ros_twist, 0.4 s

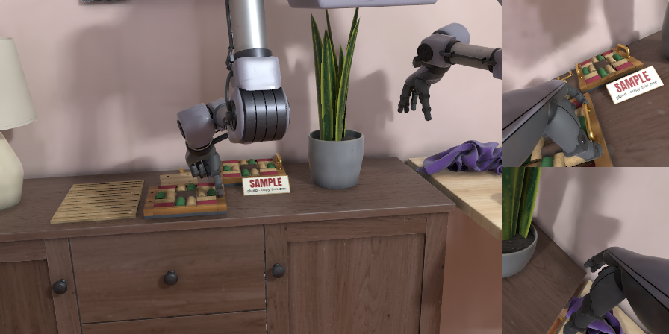R 301 -328 185, 0 1 -100, 100 0 0, 96, tips 15 -12 123, 26 105 124, 5 106 125, -16 106 122, -40 102 103. L 304 226 45, -2 -22 -98, -100 8 0, 49, tips 14 -3 124, 24 -89 126, 5 -45 62, -12 -43 55, -28 -40 51. Base. Camera -1003 505 499, 92 -26 -29, -28 -96 -3

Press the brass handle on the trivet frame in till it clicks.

right_twist: {linear: {x: 0.000, y: 0.000, z: 0.000}, angular: {x: 0.00, y: 0.00, z: 0.00}}
right_gripper: {position: 0.096}
right_thumb: {thumb_x: 0.000, thumb_y: 0.000, thumb_z: 0.000}
right_index: {index_x: 0.000, index_y: 0.000, index_z: 0.000}
right_middle: {middle_x: 0.000, middle_y: 0.000, middle_z: 0.000}
right_ring: {ring_x: 0.000, ring_y: 0.000, ring_z: 0.000}
right_little: {little_x: 0.000, little_y: 0.000, little_z: 0.000}
left_twist: {linear: {x: 0.000, y: 0.000, z: 0.030}, angular: {x: 0.00, y: 0.00, z: 0.00}}
left_gripper: {position: 0.059}
left_thumb: {thumb_x: 0.003, thumb_y: 0.017, thumb_z: 0.000}
left_index: {index_x: 0.000, index_y: -0.018, index_z: 0.000}
left_middle: {middle_x: 0.000, middle_y: 0.005, middle_z: 0.018}
left_ring: {ring_x: 0.000, ring_y: 0.008, ring_z: 0.016}
left_little: {little_x: 0.002, little_y: 0.008, little_z: 0.012}
cmd_vel: {linear: {x: 0.000, y: 0.000}, angular: {z: 0.000}}
